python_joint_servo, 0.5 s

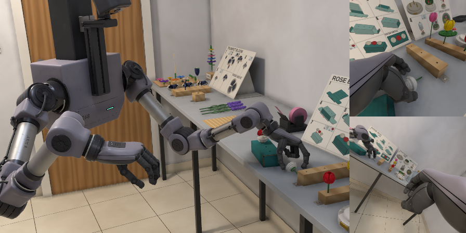R joints 30 45 117 74 -75 -9, 560 -308 990, 32 28 -91, 69 59 42, 19, tips 15 30 124, 22 64 125, 5 64 126, -12 64 122, -32 65 109. L joints 39 4 80 -1 -75 46, 703 302 823, 27 -35 -90, -79 -62 0, 57, tips 15 -11 124, 24 -83 126, 5 -83 125, -11 -40 66, -27 -38 59. Torso joints 291. Base. Camera 1181 -1003 1419, -58 77 -28, 81 59 -6
right.servo_j([0.524, 0.777, 2.046, 1.285, -1.315, -0.156])
right.gripper.move(0.019)
right.move_thumb(0.015, 0.030, 0.124)
right.move_index(0.022, 0.064, 0.125)
right.move_middle(0.005, 0.064, 0.126)
right.move_ring(-0.012, 0.064, 0.122)
right.move_little(-0.032, 0.065, 0.109)
left.servo_j([0.672, 0.072, 1.404, -0.022, -1.306, 0.796])
left.gripper.move(0.057)
left.move_thumb(0.015, -0.011, 0.124)
left.move_index(0.024, -0.083, 0.126)
left.move_middle(0.005, -0.083, 0.125)
left.move_ring(-0.011, -0.040, 0.066)
left.move_little(-0.027, -0.038, 0.059)
torso.move(0.291)
base.move(0.000, 0.000, 0.000)

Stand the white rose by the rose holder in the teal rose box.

right.servo_j([0.524, 0.776, 2.046, 1.284, -1.316, -0.155])
right.move_index(0.022, 0.065, 0.125)
right.move_middle(0.005, 0.063, 0.125)
right.move_ring(-0.013, 0.065, 0.121)
left.servo_j([0.683, 0.024, 1.362, -0.198, -1.300, 0.966])
left.gripper.move(0.039)
left.move_thumb(0.015, -0.021, 0.124)
left.move_index(0.024, -0.078, 0.125)
left.move_middle(0.005, -0.078, 0.125)
left.move_ring(-0.011, -0.040, 0.065)
